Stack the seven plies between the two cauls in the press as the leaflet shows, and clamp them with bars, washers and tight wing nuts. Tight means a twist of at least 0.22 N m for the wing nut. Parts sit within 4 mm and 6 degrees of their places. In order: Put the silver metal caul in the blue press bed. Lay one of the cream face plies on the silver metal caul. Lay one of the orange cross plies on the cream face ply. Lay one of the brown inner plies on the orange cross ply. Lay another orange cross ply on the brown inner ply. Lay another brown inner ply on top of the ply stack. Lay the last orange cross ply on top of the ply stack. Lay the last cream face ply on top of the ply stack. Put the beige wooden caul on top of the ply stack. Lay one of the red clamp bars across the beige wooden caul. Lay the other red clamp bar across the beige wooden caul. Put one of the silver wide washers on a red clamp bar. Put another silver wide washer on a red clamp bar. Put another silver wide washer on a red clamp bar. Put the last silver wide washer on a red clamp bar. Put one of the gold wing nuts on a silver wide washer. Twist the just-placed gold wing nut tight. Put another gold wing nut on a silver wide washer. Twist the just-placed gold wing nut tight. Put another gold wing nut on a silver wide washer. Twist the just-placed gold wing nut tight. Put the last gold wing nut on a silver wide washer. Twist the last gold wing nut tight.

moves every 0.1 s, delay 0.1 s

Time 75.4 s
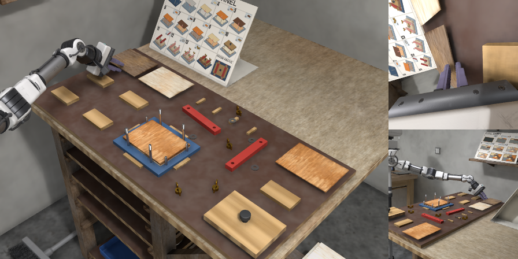C539 R434729627555563555456578455014e378688508

R505495504505500496500
R503493504507500493500
R503490504509500491500
R503490503510500490500
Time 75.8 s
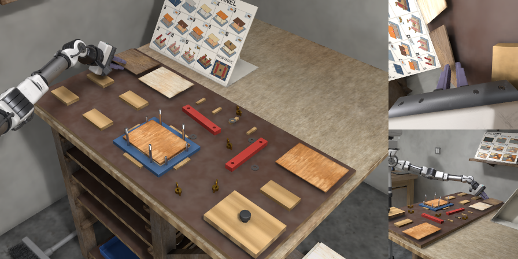C539 R436727629559554560462584461014e376692506

R503490502510500490500
R502492502509500491500
R502493502507500493500
R501496501504500496500
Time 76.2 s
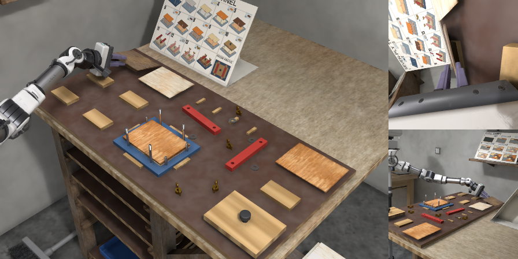C539 R437723630564539566472592472014e374698504

R501498500502500498500
hold
R500500500500500500487
hold
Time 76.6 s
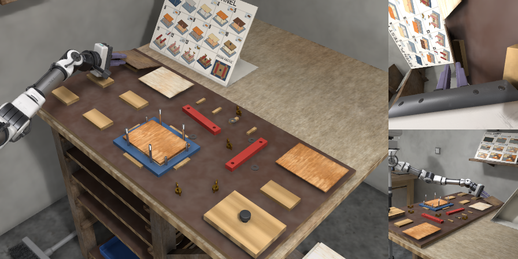C539 R437722630566534567476594476014e374700504

hold
hold
hold
hold
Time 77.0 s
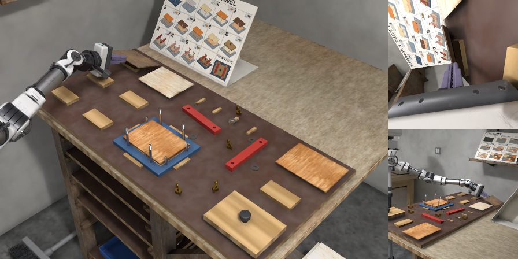C539 R437722630566534567476594476002e374700504

R501493496
R502484491
R504473483e473507494
R506466475e468506494
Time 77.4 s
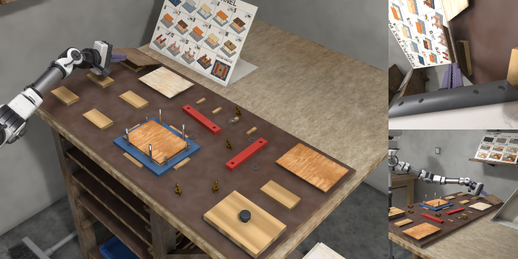C539 R438716627566534567476594476002e368702502

R507465467
R508468462499501500500
R510475455
R512482449499501501500
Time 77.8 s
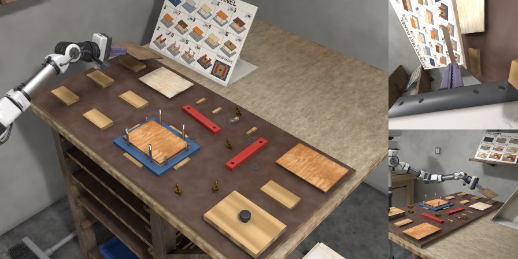C539 R440704613566535567475594475002e358705500

R513489445498500501500
R512492444498500501500
R512494444498500501500
R512494445499501502500
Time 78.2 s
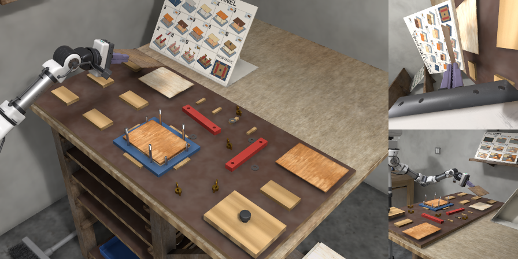C539 R446699588565538566474593473002e350716491

R513495444498501502500
R512495444e497514488
R513495444498500501500
R512495445498500502500
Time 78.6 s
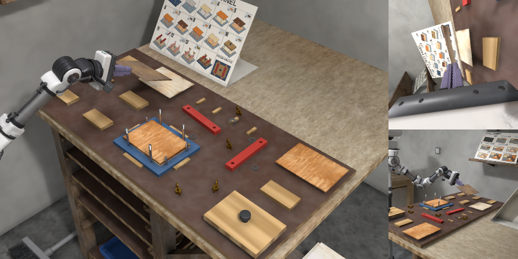C539 R451697564564540566472592471002e349722485

R513494445498501502500
R512494444498501502500
R512495444
R512496445499500502500
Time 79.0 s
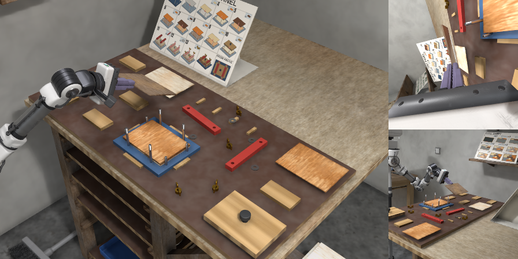C539 R456695541563543564470590469002e352726482

R512497448499500502500
R511499451
R510501454
R510503456
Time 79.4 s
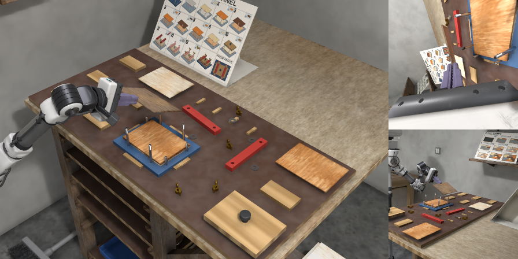C539 R461694520563544564469590469002e357729482

R509509465
R507515476501500499500
R504524489503500497500
R503530497503501496500e483523462
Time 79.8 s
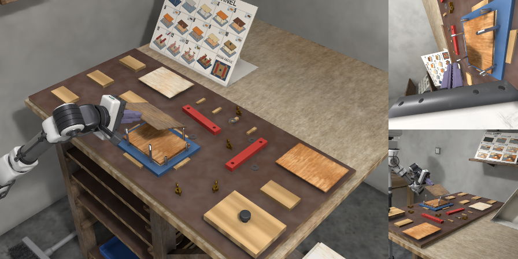C539 R464700509563542565471591470002e359736475

R502527500503501496500e483518467
R501520500503500497500e487511476
R501511500e493506487
Re498501496
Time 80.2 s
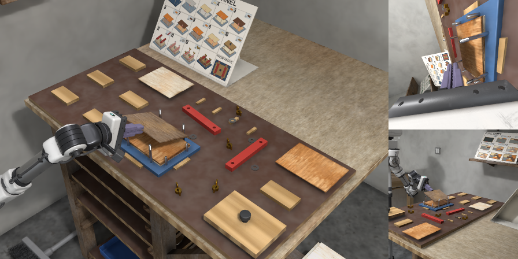C539 R464709509565537566474593474002e354741465

R500501500
hold
hold
R500503502
R500507503
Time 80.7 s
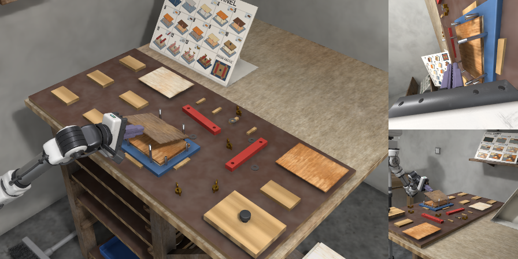C539 R464710509565537566474593474002e353741464

R500510503
R501511501
R501511500
R501509500500500500512
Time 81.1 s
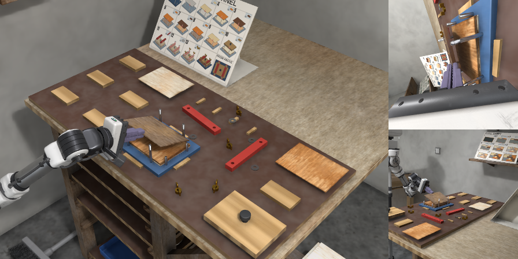C539 R465714510565537566474593474002e352742462

R500505501
hold
hold
R500501500
